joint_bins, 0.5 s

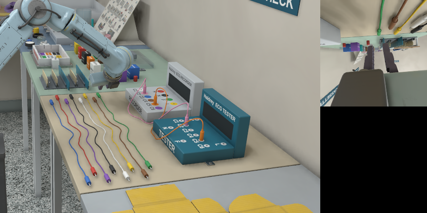R joints 57 42 -28 90 49 79 30, 345 -536 63, 69 2 -72, -13 99 -10, 19. Torso joints 397. Base. Camera -1291 -114 659, 87 -34 -37, -34 -94 8

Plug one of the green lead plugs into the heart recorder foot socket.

135 136 137 139 157 132 124 69 128 128 128 128
